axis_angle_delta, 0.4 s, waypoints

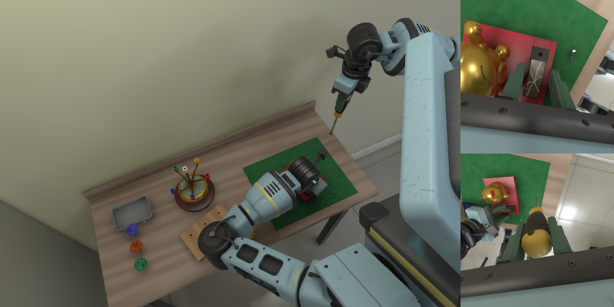R 522 -48 1086, -2 0 -100, 42 -91 -1, 33. L 418 66 833, 12 -39 -92, -96 -26 -1, 37. Base. Camera 86 445 1769, 51 -15 -84, -38 -92 -7

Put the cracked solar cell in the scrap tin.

right position: 0.0 0.0 0.0; gripper: 1.5
left position: 0.0 0.0 -0.8; rotation: -0.47 -0.88 0.05 0.1; gripper: 3.7
